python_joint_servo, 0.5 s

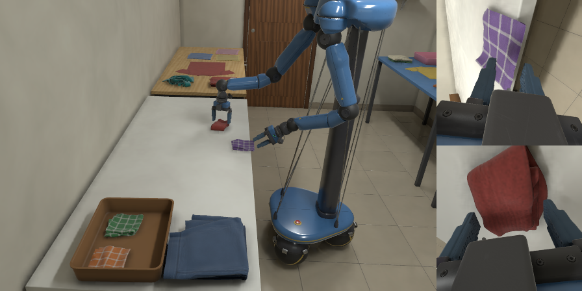R joints -13 29 57 0 -87 -55, 591 -101 49, 0 0 -100, 92 -38 0, 94. L joints -33 -31 99 -63 -30 -12, 376 145 24, 85 -1 -53, -53 0 -85, 37. Torso joints 762. Base. Camera 507 2019 950, 4 -89 -45, -100 -6 2
right.servo_j([-0.220, 0.510, 1.004, 0.001, -1.518, -0.956])
right.gripper.move(0.094)
left.servo_j([-0.572, -0.537, 1.728, -1.097, -0.532, -0.206])
left.gripper.move(0.037)
torso.move(0.762)
base.move(0.000, 0.000, 0.000)

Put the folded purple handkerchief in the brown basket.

right.servo_j([-0.218, 0.545, 0.836, 0.001, -1.386, -0.958])
right.gripper.move(0.082)
left.servo_j([-0.479, -0.457, 1.620, -1.124, -0.439, -0.218])
left.gripper.move(0.033)
